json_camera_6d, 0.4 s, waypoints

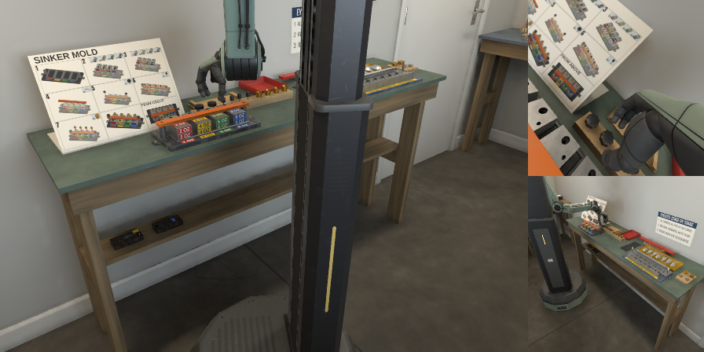R -183 -292 1496, -2 86 51, -78 -33 53, 54, tips 19 20 148, 31 92 150, 8 93 150, -13 48 80. Base. Camera 1420, -1 -87 -49
{"arm": {"position": [-0.183, -0.292, 1.496], "rotation": [-0.623, 0.388, -0.680, -0.782, -0.328, 0.530], "gripper": 0.054, "thumb": [0.019, 0.020, 0.148], "index": [0.031, 0.092, 0.150], "middle": [0.008, 0.093, 0.150], "ring": [-0.013, 0.048, 0.080]}, "base": [0.000, 0.000, 0.000]}

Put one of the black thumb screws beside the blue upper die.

{"arm": {"position": [-0.187, -0.268, 1.510], "rotation": [-0.624, 0.386, -0.680, -0.781, -0.329, 0.531], "gripper": 0.026, "thumb": [0.019, 0.034, 0.148], "index": [0.031, 0.077, 0.150], "middle": [0.008, 0.077, 0.150], "ring": [-0.013, 0.048, 0.080]}, "base": [0.000, 0.000, 0.000]}
